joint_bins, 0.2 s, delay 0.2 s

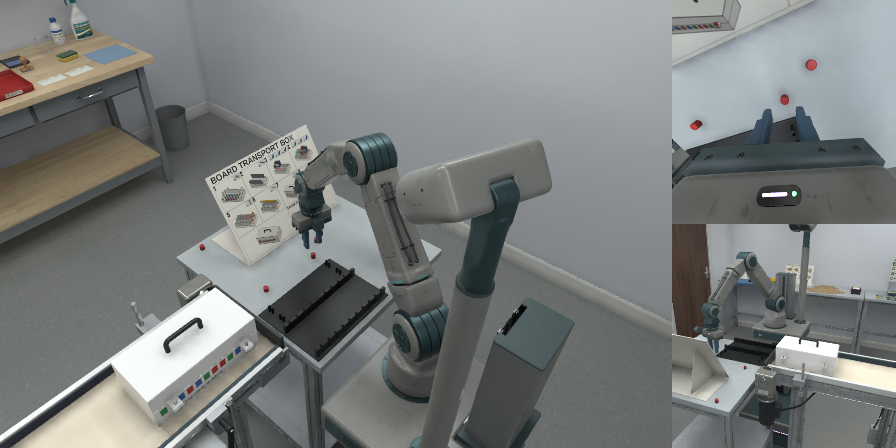R joints 22 36 4 100 -3 44 -2, 559 -166 64, 0 1 -100, -25 -97 -1, 34. Torso joints 562. Base. Camera -246 622 1090, 51 -57 -65, -75 -67 -1

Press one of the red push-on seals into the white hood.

128 128 128 129 128 127 128 78 128 128 128 128
